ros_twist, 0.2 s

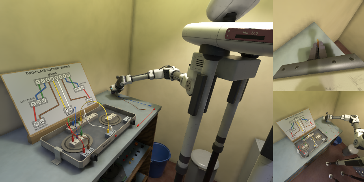R 957 144 18, 71 3 -70, 4 -100 0, 7. Base. Camera -227 710 539, 77 -53 -35, -54 -84 9

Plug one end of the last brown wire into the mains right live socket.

twist: {linear: {x: -0.012, y: 0.005, z: 0.120}, angular: {x: 0.02, y: 0.04, z: -0.04}}
gripper: {position: 0.000}
cmd_vel: {linear: {x: 0.000, y: 0.000}, angular: {z: 0.00}}
